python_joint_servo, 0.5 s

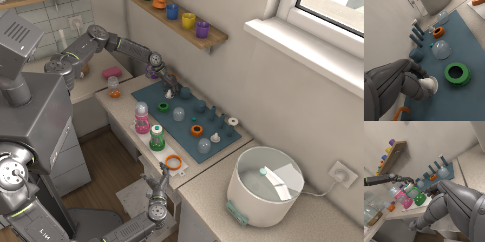R joints 30 26 -54 82 127 -51 -9, 416 53 90, -64 76 -14, 76 65 0, 76, tips 13 -5 104, 18 84 106, 3 84 106, -10 84 102, -23 82 89. L joints 78 86 -108 75 133 -33 -58, 445 559 65, 0 1 -100, -94 33 1, 25, tips 13 -20 104, 20 -57 105, 5 -58 105, -8 -34 52, -17 -33 47. Torso joints 823. Base. Camera 516 -572 1028, 0 70 -72, 100 5 5
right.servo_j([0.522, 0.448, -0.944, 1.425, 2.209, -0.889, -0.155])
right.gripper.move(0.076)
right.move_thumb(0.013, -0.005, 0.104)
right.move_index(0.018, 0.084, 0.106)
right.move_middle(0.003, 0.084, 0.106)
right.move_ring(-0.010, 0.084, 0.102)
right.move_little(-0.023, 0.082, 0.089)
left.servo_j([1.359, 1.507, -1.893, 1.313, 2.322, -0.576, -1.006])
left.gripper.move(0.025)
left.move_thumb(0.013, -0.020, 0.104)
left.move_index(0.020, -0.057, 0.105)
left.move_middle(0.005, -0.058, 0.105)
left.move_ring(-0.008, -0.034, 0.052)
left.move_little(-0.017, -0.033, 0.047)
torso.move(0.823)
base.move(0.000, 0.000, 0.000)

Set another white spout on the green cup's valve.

right.servo_j([0.523, 0.447, -0.945, 1.424, 2.208, -0.888, -0.154])
right.move_thumb(0.013, -0.006, 0.105)
right.move_index(0.018, 0.084, 0.105)
right.move_middle(0.003, 0.083, 0.106)
right.move_little(-0.023, 0.083, 0.089)
left.servo_j([1.400, 1.646, -1.788, 1.888, 1.542, -0.559, -0.132])
left.gripper.move(0.010)
left.move_thumb(0.014, -0.033, 0.101)
left.move_index(0.019, -0.049, 0.103)
left.move_middle(0.005, -0.052, 0.103)
left.move_ring(-0.008, -0.034, 0.049)
left.move_little(-0.017, -0.033, 0.044)
